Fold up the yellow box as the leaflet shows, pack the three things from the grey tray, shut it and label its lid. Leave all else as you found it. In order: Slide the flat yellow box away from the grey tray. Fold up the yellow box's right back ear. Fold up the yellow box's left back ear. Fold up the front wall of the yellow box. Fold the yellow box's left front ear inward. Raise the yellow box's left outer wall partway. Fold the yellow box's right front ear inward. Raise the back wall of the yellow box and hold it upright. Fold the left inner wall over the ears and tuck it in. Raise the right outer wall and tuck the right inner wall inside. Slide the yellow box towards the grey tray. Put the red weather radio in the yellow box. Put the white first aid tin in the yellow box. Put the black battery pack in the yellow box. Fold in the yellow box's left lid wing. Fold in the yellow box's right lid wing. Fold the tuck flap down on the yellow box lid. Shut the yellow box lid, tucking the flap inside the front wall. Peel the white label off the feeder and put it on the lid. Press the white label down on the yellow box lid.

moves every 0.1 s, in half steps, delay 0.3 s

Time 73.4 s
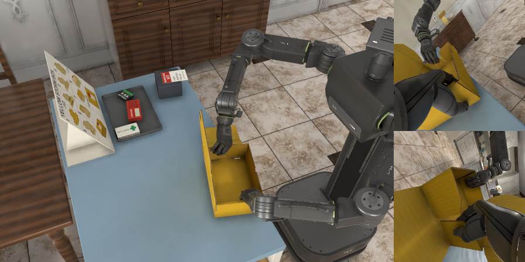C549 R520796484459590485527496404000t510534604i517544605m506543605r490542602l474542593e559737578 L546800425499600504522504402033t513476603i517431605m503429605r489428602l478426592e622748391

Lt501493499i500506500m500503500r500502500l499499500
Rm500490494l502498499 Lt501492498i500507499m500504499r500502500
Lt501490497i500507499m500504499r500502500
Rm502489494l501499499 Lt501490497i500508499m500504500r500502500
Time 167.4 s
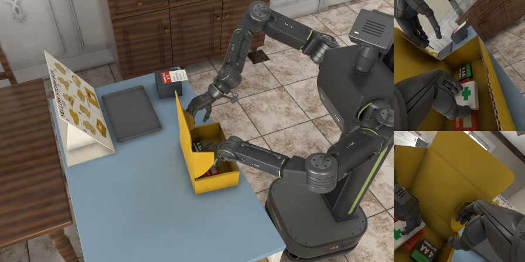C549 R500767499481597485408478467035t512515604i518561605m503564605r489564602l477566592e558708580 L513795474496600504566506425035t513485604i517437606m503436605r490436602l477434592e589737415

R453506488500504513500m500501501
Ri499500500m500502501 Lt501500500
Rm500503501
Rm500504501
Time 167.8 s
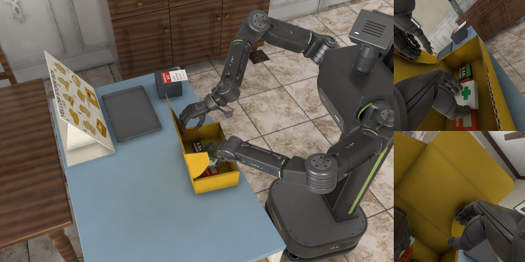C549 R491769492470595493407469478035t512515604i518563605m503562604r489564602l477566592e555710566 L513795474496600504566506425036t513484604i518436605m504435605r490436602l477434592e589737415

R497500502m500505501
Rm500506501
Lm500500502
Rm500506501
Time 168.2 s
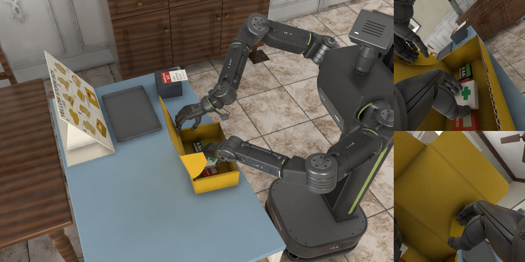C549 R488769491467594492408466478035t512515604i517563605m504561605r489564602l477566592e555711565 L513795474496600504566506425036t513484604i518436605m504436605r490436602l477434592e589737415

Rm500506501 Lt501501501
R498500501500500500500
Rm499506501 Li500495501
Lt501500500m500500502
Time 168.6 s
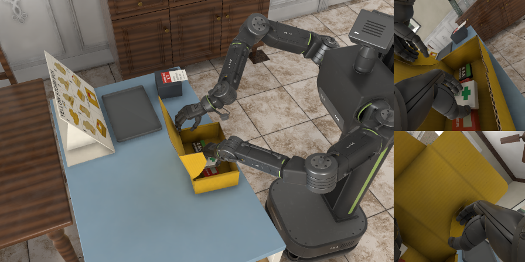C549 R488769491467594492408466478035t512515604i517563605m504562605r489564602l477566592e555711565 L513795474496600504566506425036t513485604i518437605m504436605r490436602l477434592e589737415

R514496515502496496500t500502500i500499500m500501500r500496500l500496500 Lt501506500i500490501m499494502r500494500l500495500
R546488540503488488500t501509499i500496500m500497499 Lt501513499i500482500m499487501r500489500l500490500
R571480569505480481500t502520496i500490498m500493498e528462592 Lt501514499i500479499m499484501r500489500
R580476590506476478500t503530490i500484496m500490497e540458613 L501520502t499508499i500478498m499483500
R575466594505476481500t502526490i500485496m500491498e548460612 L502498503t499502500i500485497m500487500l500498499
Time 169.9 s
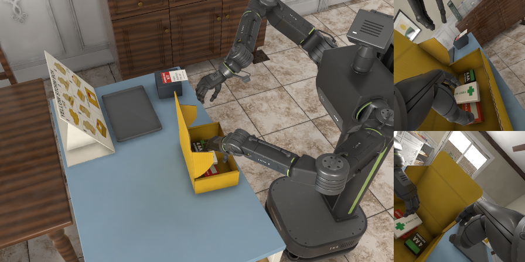C549 R510747508476596488413473459027t512520605i517560605m503560606r489560602l477562592e567700594 L519780469495600505563507422063t513497604i518424605m503421606r490424602l477426592e594730409

R468416413493500513500 L530502391529526515500
R449432411494500512500 L512514405531526517500
R431450411495500509500 L497526424531526514500
R415472416496500508500e471520391 L480538455530528512500
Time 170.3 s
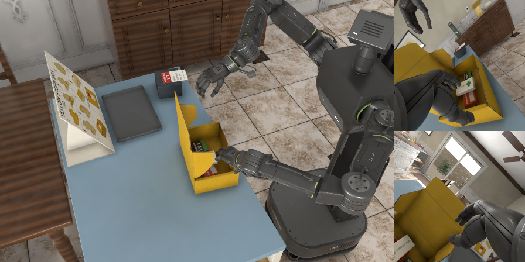C549 R508730495468594485415465460028t512519605i517560605m503560606r489560602l477562592e568693584 L528775452489598519550522416061t513497604i518424605m503424605r490424602l477425592e609734396

R404490422e470534386 L467550490526530510500
R416500441496500505500 L466548511519526508500
R449504466 L479532516512516506500
R480502490
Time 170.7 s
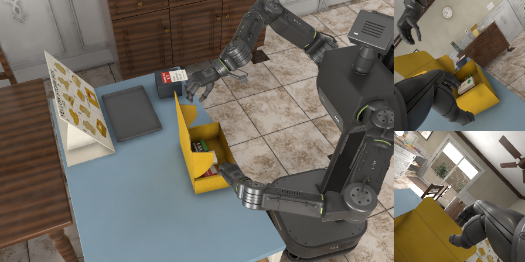C549 R496721479464592483417460461028t512519605i517560605m503560606r489560602l477562592e565692568 L526780440486592538534540415061t513497604i518424605m503424605r490424602l477425592e612745394

R498498501 L502500506
hold
hold
R498522504 L500512503
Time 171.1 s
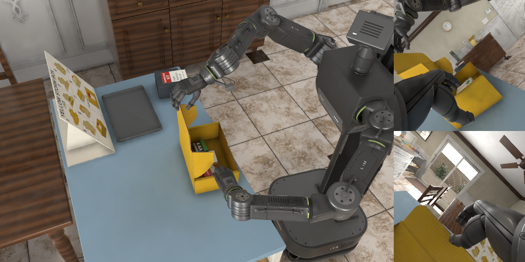C549 R487722473463591482418459461028t512519605i517560605m503560606r489560602l477562592e562697556 L523785442487588546525548416061t513497604i518424605m503424605r490424602l477425592e605751400

R498542504 L500524503
R501558504 L502534503499500498500
R502558506 L502534503
R504540505 L501524502
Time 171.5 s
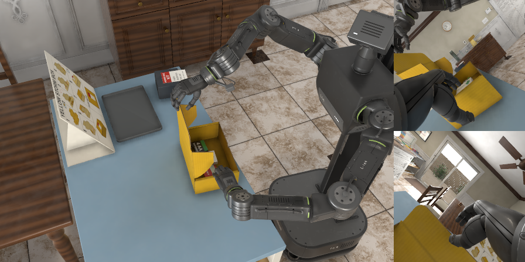C549 R487723473462591482418458461028t512519605i517560605m503560606r489560602l477562592e562697555 L523786442487588546525547416061t513497604i518424605m503424605r490424602l477425592e605751400

hold
R500508503 Li500502501m500504501
Lm500506501
Li500504501m500507502
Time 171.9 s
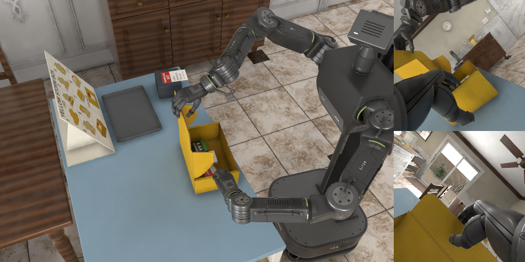C549 R488732473462591482418458461028t512519605i517560605m503560606r489560602l477562592e560700557 L523790442486588546525548416063t513497604i518423605m503420604r490424602l477425592e605754401

Lm500508502
Li500505500m500509501
Lm500509501
R498500504 Li500505500m500510501
L501514504m500510501
Lm500511502
hold
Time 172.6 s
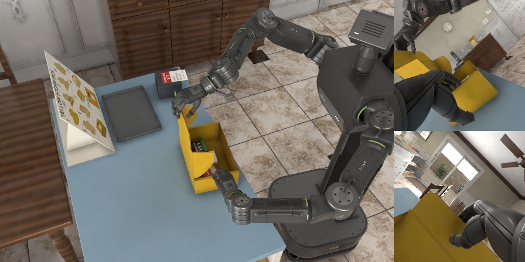C549 R488732473462591482418458461028t512519605i517560605m503560606r489560602l477562592e559701557 L523790442486587547524549416063t513497604i518423605m503421605r490424602l477425592e604754401

Li500504501m500512501
Li500504501
Lm500513501
Rt501506500i500495500m500494500r500495500l500495500
Lm501513500
R498500501t500506500i500495500m500494500r500495500l500495500 Lm501514500
Rt500505500i500495500m500494500r500495500l500495500
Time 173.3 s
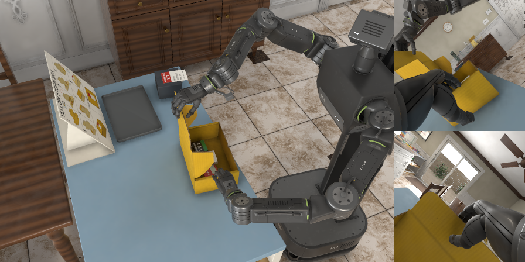C549 R487732473462591482418458461028t512519605i517560605m503560606r489560602l477562592e559701557 L523789442486587547524549417062t513497604i518425606m503422605r490424602l477424591e604754401

Rt500505500i500495500m500494500r500495500l500495500 Li500503500m500514500
Rt500505500i500495500m500494500r500495500l500495500 Lm500515500
R500500503t500505500i500495500m500494500r500495500l500495500 L501516504493500498500m500515499
Rt500505500i500495500m500494500r500495500l500495500
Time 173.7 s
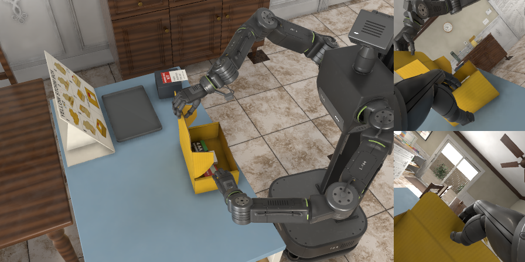C549 R487732473462591482418458461015t513526605i517554605m503553606r489554602l477556592e559701557 L522789442486587547524550417061t513497604i518425606m503422605r490424602l477424591e604754401

Rt500505500i500495500m500495500r500495500l500495500 Li500502500m500515499
Rt500506498i500497499m500498499r500493500l500493500 Lm500515499
Rt502519492i500491496m501496497 Lm501516499
Rt504530483i499485492m501493495 Li500501500
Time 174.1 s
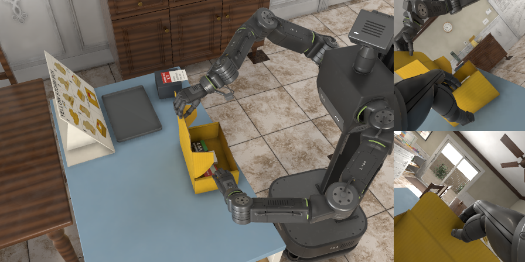C549 R487732473462591482418458461003t513531605i517548606m503545606r489548602l477549592e559701557 L522789442486587547524549416061t513497604i518425605m503423605r490424602l477424591e605754401

R508502504496500508500t504531482i499484492m501492495e505490509
R529504508490500520500t503530482i499483492m500491495r502494497l501497499
R547510515486500531500t503529484m500490495r502493497 Lm500516499
R556520517482498539500 Li500501500m500517499
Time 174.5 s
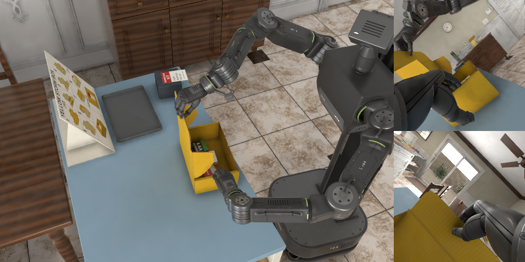C549 R487733473462591482418458461000t514534604i518546605m504543605r489542603l477544592e559701557 L522789442485587547524549416061t513497604i518425605m504423605r490424602l477424591e604754401

R549530515479496542500m502491495r501495497l502497499
R540540512479494542500
R527548509478494540500 Li500500501m501517499
R518556507478494540500t504529483r501496498l501498499e472576522 Li500499500m501517499
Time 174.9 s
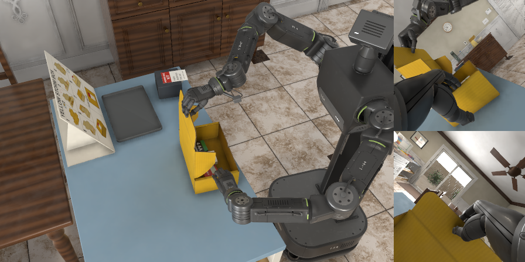C549 R493733475449583477425444464000t513535604i516546605m502543605r490541603l476543592e560699564 L523789442485587547524549416061t513497604i518425605m503423605r490424602l477424591e604754401

R509560505475492540500e471582512
R502562503475490540500
R498558501475490540500 Lm502518499
R493554501475490540500
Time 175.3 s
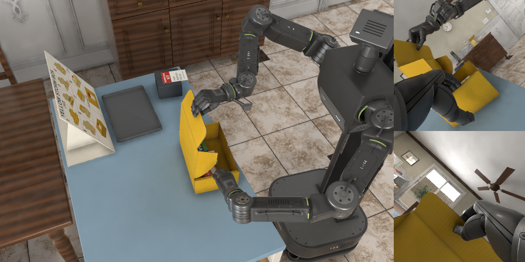C549 R500736477431564466444423470000t514538603i516548605m504545606r490543603l477543592e557708571 L523789442485587547524549416061t513497604i517425606m502423605r490424602l477424591e604754402

R483550498475492537500i500484493r500496498l499500500
R472546494477492533500e486592478
R460544491481494527500t504530481i499486493m500490495e489592476
R450546488484494525500e495592471 Le497500502
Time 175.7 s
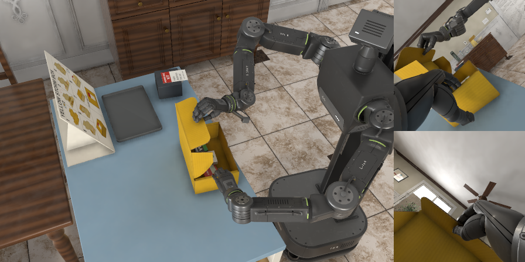C549 R500744477421540454466408479000t513536604i516546605m504545605r490543602l478542591e553722572 L522789442485587547524549416061t513497604i518425605m503423605r490424602l477424591e604754401

R443548486489494519500t504531481m501491496r501497499e499582466 Li500499500
R439550487493496511500e501564459
R450544488495496504500i493487493l501499500
R468532492
